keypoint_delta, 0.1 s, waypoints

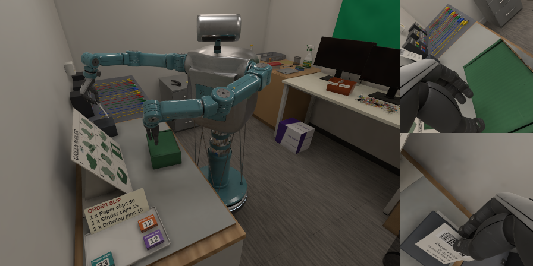R -582 475 1083, 30 94 16, -84 34 -43, 0, tips 15 39 124, 22 49 125, 4 50 125. L -217 543 804, 0 100 1, 47 0 -88, 36, tips 15 -21 124, 21 -72 125, 4 -73 125. Base. Camera 1493, -1 54 84, 100 1 0

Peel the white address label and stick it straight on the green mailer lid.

R516502484496495525500497519t502516494i498490496m501495498 L500499500498501504503501496t500500501i500500500m500500500 B500500500
